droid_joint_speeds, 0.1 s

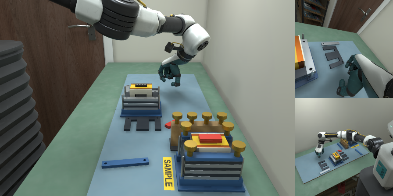R joints 4 66 61 105 -76 -79, 333 -591 58, -4 5 -100, 69 73 1, 25, tips 16 19 106, 16 75 108, 6 43 74, -10 41 66, -22 39 59. Torso joints 385. Base. Camera -536 -693 398, 89 19 -41, 21 -98 -1

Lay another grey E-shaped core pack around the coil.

[-0.02, 0.01, 0.01, 0.02, 0.01, 0.00, 0.74, 0.000, 0.000, 0.000, 0.000, 0.000, 0.000, 0.000, 0.000, 0.000, 0.000, 0.000, 0.000, 0.000, 0.000, 0.000, 0.000, -0.012, 0.000, 0.05]
